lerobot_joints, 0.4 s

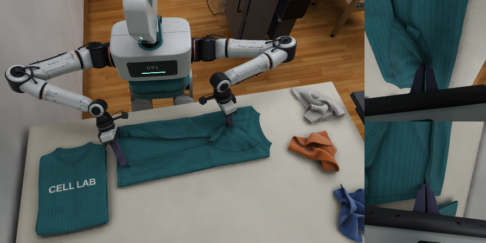R joints 119 55 -123 136 -127 53 -4, 476 -153 824, 63 24 -74, 75 8 66, 2. L joints 133 71 -120 143 -89 96 -4, 320 323 836, 18 25 -95, -93 -27 -25, 4. Torso joints 196. Base. Camera 837 98 1871, -46 1 -89, 6 100 -2
{"right_j1.pos": 119.3, "right_j2.pos": 55.3, "right_j3.pos": -123.4, "right_j4.pos": 135.9, "right_j5.pos": -127.2, "right_j6.pos": 53.2, "right_j7.pos": -4.3, "right_grip.pos": 2, "left_j1.pos": 133.2, "left_j2.pos": 70.9, "left_j3.pos": -120.0, "left_j4.pos": 143.0, "left_j5.pos": -88.5, "left_j6.pos": 96.2, "left_j7.pos": -4.5, "left_grip.pos": 3, "t1.pos": 196.4, "forward.pos": 0.0, "left.pos": 0.0, "turn_left.pos": 0.0}

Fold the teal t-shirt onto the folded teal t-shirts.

{"right_j1.pos": 119.1, "right_j2.pos": 55.3, "right_j3.pos": -123.4, "right_j4.pos": 136.2, "right_j5.pos": -127.6, "right_j6.pos": 53.4, "right_j7.pos": -3.9, "right_grip.pos": 0, "left_j1.pos": 133.2, "left_j2.pos": 71.4, "left_j3.pos": -120.0, "left_j4.pos": 143.5, "left_j5.pos": -89.0, "left_j6.pos": 96.1, "left_j7.pos": -4.3, "left_grip.pos": 4, "t1.pos": 196.4, "forward.pos": -0.1, "left.pos": 0.0, "turn_left.pos": 0.0}
